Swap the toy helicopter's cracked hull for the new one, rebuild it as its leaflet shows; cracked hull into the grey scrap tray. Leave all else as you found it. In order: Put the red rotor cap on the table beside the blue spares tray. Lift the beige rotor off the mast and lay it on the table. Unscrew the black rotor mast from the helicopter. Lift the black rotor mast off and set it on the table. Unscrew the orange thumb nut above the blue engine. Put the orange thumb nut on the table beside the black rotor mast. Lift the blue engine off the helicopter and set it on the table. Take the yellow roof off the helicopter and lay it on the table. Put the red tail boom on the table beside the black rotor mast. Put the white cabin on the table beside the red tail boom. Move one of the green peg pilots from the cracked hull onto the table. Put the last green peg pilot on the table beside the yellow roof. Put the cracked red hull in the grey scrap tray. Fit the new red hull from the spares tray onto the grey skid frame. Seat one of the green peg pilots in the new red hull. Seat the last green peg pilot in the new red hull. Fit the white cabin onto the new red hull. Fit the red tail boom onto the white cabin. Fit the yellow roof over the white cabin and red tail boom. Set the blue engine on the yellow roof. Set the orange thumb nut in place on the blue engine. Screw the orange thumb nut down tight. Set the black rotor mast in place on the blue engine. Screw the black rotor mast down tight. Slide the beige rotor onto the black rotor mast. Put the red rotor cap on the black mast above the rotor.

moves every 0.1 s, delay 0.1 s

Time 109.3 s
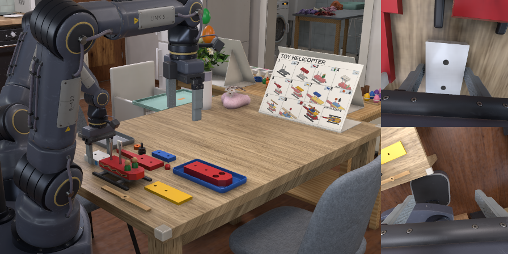C519 R498589530500600500550500413110e447531471 L422674664500600500430500428081e389550635

hold
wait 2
L500489499
L500477499
L502463497501494499500
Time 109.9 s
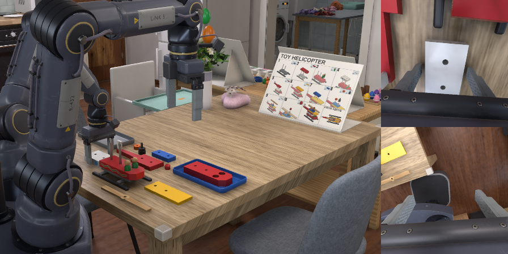C519 R498589531500600500550500413110e447531471 L422671664500600500430500428081e387548632

L505454493500488500500
L510451487500485500500
L516453481500483500460
L522461473500479500460
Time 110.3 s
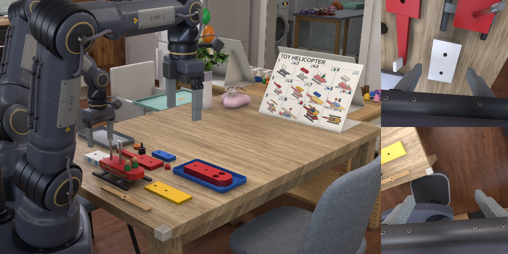C519 R498589530500600500550500413110e447531471 L425652660500600501444501417081e381539621

L528468468500475500460
L531476463499473500460
L532483461499473500500
L533487461500476500500
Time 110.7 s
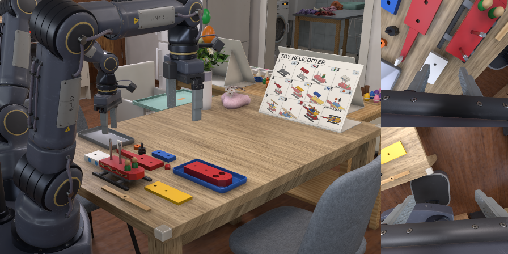C519 R498589530500600500550500413110e447531471 L437639646500600500478500402041e381535614

L535489459500478500500
L533493461499477500500
L531498463499476499500
L522508473500482499500
